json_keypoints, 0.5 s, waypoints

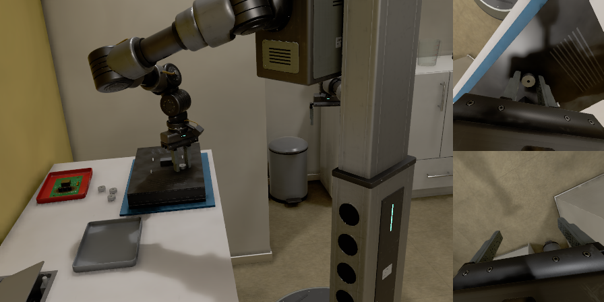R 425 -503 25, 0 0 -100, 74 68 0, 110. L 415 246 74, 0 0 -100, 4 100 0, 32. Base. Camera -702 972 645, 72 -59 -37, -65 -76 -6
{"right": {"points": [424.8, -503.4, 144.7, 376.8, -547.3, 24.7, 472.6, -459.4, 24.7]}, "left": {"points": [414.5, 245.6, 194.4, 415.7, 271.8, 74.5, 413.6, 220.1, 74.4]}, "base": [0.0, 0.0, 0.000]}

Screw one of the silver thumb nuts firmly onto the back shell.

{"right": {"points": [424.7, -503.2, 145.0, 376.8, -547.1, 25.0, 472.5, -459.2, 25.0]}, "left": {"points": [413.7, 245.6, 194.6, 418.3, 265.2, 74.7, 409.5, 226.5, 74.6]}}
